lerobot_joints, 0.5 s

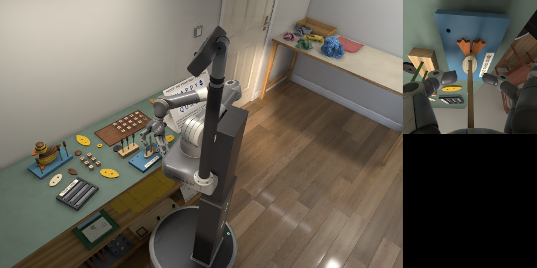R joints 100 86 73 134 -97 70 -163, 379 -86 896, 5 43 -90, -98 18 3, 47, tips 0 -36 158, 30 123 159, 0 34 160, -30 124 157. Torso joints 855. Base. Camera -350 1008 2202, 26 -70 -67, -90 -42 8
{"j1.pos": 99.9, "j2.pos": 86.4, "j3.pos": 72.6, "j4.pos": 133.9, "j5.pos": -96.8, "j6.pos": 69.7, "j7.pos": -162.8, "grip.pos": 31, "thumb_x.pos": 0.0, "thumb_y.pos": -36.3, "thumb_z.pos": 157.5, "index_x.pos": 30.3, "index_y.pos": 123.1, "index_z.pos": 158.5, "middle_x.pos": 0.0, "middle_y.pos": 34.2, "middle_z.pos": 160.0, "ring_x.pos": -30.3, "ring_y.pos": 124.4, "ring_z.pos": 157.2, "t1.pos": 855.3, "forward.pos": 0.0, "left.pos": 0.0, "turn_left.pos": 0.0}

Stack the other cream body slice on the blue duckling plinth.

{"j1.pos": 100.8, "j2.pos": 81.7, "j3.pos": 88.3, "j4.pos": 138.5, "j5.pos": -89.7, "j6.pos": 73.3, "j7.pos": -147.8, "grip.pos": 32, "thumb_x.pos": 0.0, "thumb_y.pos": -37.0, "thumb_z.pos": 157.4, "index_x.pos": 30.3, "index_y.pos": 125.4, "index_z.pos": 156.2, "middle_x.pos": 0.0, "middle_y.pos": 34.9, "middle_z.pos": 159.8, "ring_x.pos": -30.3, "ring_y.pos": 123.9, "ring_z.pos": 157.4, "t1.pos": 853.2, "forward.pos": 0.0, "left.pos": 0.0, "turn_left.pos": 0.0}
